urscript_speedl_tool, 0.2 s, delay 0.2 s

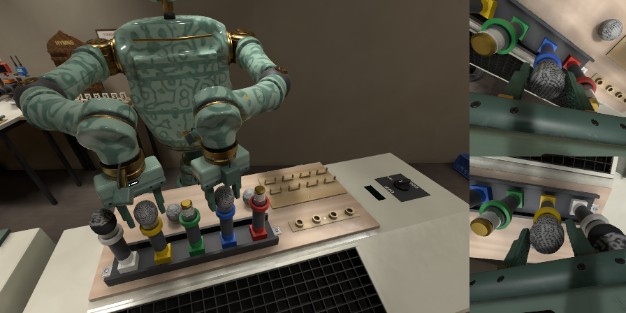R -204 354 297, 0 100 0, -83 0 -56, 54. L -37 355 336, 0 100 1, 83 0 56, 54. Base. Camera 523, -2 58 82, 100 4 0

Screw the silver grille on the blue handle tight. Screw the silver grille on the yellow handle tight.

speedl(in_tool([-0.003, 0.001, 0.000, 0.01, 0.00, -1.95]), a=5) # right
rq_move(129) # right
speedl(in_tool([0.000, 0.000, 0.004, -0.03, -0.01, -1.95]), a=5) # left
rq_move(130) # left
set_base([0.000, 0.000, 0.00])
